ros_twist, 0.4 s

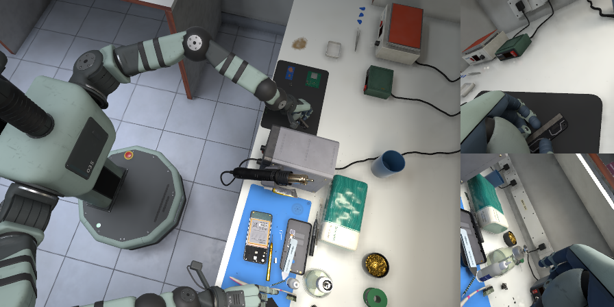R 658 -224 150, 45 -1 -89, 81 42 40, 60, tips 13 -10 103, 12 87 104, 5 37 62, -8 34 55. L 691 350 2, 24 -18 -95, -63 -78 -1, 9, tips 14 -23 91, 15 -52 93, 5 -37 63, -8 -34 56. Camera 572 -166 933, -9 33 -94, 96 27 0

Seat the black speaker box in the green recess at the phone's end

right_twist: {linear: {x: 0.000, y: 0.000, z: 0.000}, angular: {x: 0.00, y: 0.00, z: 0.00}}
right_gripper: {position: 0.059}
right_thumb: {thumb_x: 0.000, thumb_y: 0.000, thumb_z: 0.000}
right_index: {index_x: 0.000, index_y: 0.000, index_z: 0.000}
right_middle: {middle_x: 0.000, middle_y: 0.000, middle_z: 0.000}
right_ring: {ring_x: 0.000, ring_y: 0.000, ring_z: 0.000}
left_twist: {linear: {x: -0.001, y: -0.001, z: 0.017}, angular: {x: 0.00, y: 0.00, z: 0.00}}
left_gripper: {position: 0.000}
left_thumb: {thumb_x: 0.000, thumb_y: -0.003, thumb_z: -0.004}
left_index: {index_x: 0.003, index_y: 0.004, index_z: -0.006}
left_middle: {middle_x: 0.000, middle_y: 0.000, middle_z: -0.010}
left_ring: {ring_x: 0.000, ring_y: 0.000, ring_z: -0.008}
